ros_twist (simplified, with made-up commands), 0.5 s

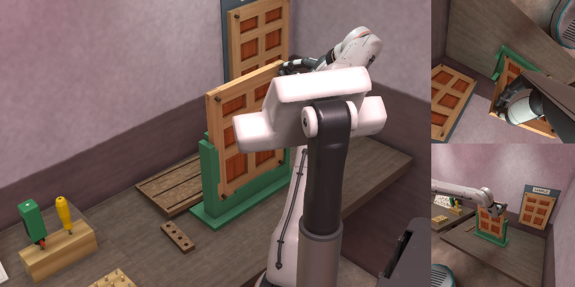R 421 -687 438, 96 -26 -4, 1 17 -98, 0, tips 21 56 177, 34 76 178, 9 78 178, -15 61 79, -31 59 72. Base. Camera -240 603 1133, 49 -67 -55, -83 -56 -5

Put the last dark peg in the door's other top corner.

twist: {linear: {x: 0.000, y: 0.000, z: 0.000}, angular: {x: 0.00, y: 0.00, z: 0.00}}
gripper: {position: 0.022}
thumb: {thumb_x: -0.001, thumb_y: -0.038, thumb_z: 0.004}
index: {index_x: 0.002, index_y: 0.035, index_z: 0.002}
middle: {middle_x: 0.000, middle_y: 0.026, middle_z: 0.002}
ring: {ring_x: 0.001, ring_y: -0.010, ring_z: 0.028}
little: {little_x: 0.001, little_y: -0.006, little_z: 0.015}
cmd_vel: {linear: {x: 0.000, y: 0.000}, angular: {z: 0.000}}
